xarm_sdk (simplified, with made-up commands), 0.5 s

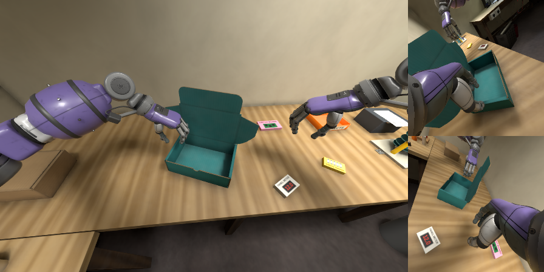R 460 -312 183, 0 0 -100, 49 87 0, 36, tips 15 22 124, 21 73 125, 4 72 125, -13 73 122. L 489 106 116, 1 -5 -100, 1 100 -5, 36, tips 15 -21 124, 21 -72 125, 4 -72 125, -13 -73 122. Base. Head 0 46. Camera 163 -1 475, 69 0 -72, 0 -100 0
right.set_servo_cartesian([460.3, -311.7, 182.9, -179.9, 0.0, 150.6])
right.set_gripper_position(317)
right.move_thumb(15.1, 21.5, 124.2)
right.move_index(21.4, 72.5, 125.2)
right.move_middle(3.9, 72.1, 125.0)
right.move_ring(-12.9, 72.8, 121.8)
left.set_servo_cartesian([489.1, 105.8, 116.3, -176.9, 0.8, 179.4])
left.set_gripper_position(319)
left.move_thumb(15.3, -21.2, 124.1)
left.move_index(20.8, -72.2, 125.3)
left.move_middle(4.1, -72.3, 125.2)
left.move_ring(-13.0, -73.0, 122.0)
base.move(0.0, 0.0, 0.0)
head.move(-0.1, 46.1)

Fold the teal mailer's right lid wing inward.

right.set_servo_cartesian([460.1, -311.1, 183.2, -179.9, 0.1, 150.6])
right.set_gripper_position(318)
right.move_thumb(15.3, 21.6, 124.2)
right.move_index(20.6, 72.0, 125.1)
left.set_servo_cartesian([481.4, 93.6, 116.5, -177.2, 4.0, 179.9])
left.set_gripper_position(601)
left.move_thumb(15.2, -3.3, 124.1)
left.move_index(20.9, -89.9, 125.4)
left.move_middle(4.1, -90.0, 125.3)
left.move_ring(-12.5, -90.6, 122.1)
base.move(-0.2, 0.4, 0.0)
head.move(0.0, 46.1)
